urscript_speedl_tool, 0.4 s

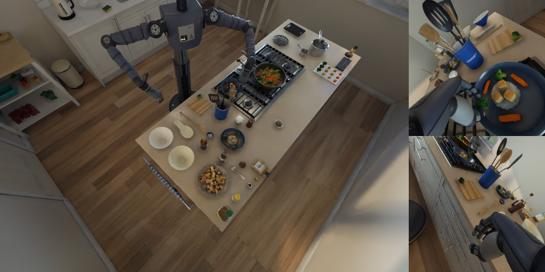R -344 1181 889, 0 100 0, 98 0 -21, 16, tips 15 31 124, 21 62 125, 4 63 125, -13 63 122, -27 65 109. L 356 1185 1062, 0 100 0, 48 0 88, 22, tips 15 -26 124, 23 -63 125, 7 -63 126, -10 -42 59, -22 -40 53. Base. Camera 2210, 3 91 42, 100 -3 0

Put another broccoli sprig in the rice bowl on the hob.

speedl(in_tool([0.000, 0.000, 0.000, 0.00, 0.00, 0.00]), a=5) # right
rq_move(212) # right
set_thumb([0.000, 0.000, 0.000]) # right
set_index([0.000, 0.000, 0.000]) # right
set_middle([0.000, 0.000, 0.000]) # right
set_ring([0.000, 0.000, 0.000]) # right
set_little([0.000, 0.000, 0.000]) # right
speedl(in_tool([0.000, 0.000, 0.068, 0.00, 0.00, -0.02]), a=5) # left
rq_move(237) # left
set_thumb([0.000, 0.000, 0.000]) # left
set_index([0.000, 0.000, 0.000]) # left
set_middle([0.000, 0.000, 0.000]) # left
set_ring([0.000, 0.000, 0.000]) # left
set_little([0.000, 0.000, 0.000]) # left
set_base([0.000, 0.000, 0.000])
